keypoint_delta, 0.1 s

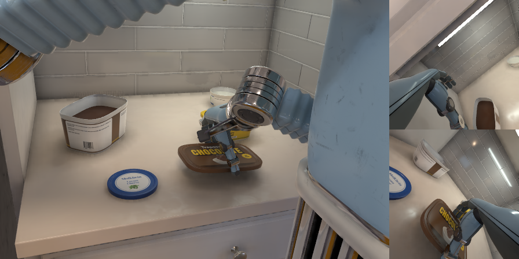R 80 342 659, 22 97 9, -32 -1 95, 108, tips 16 23 126, 25 154 126, 6 154 127, -11 146 123, -27 149 107. L -192 34 708, 0 100 0, 33 0 -94, 108, tips 16 -23 126, 25 -155 127, 7 -155 127, -11 -156 122, -28 -156 103. Camera 1284, 3 41 91, 100 -7 0

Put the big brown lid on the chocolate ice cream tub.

R454482516509500522486501494t500504501i500489503m500496501r500500500l500500500 L499500501
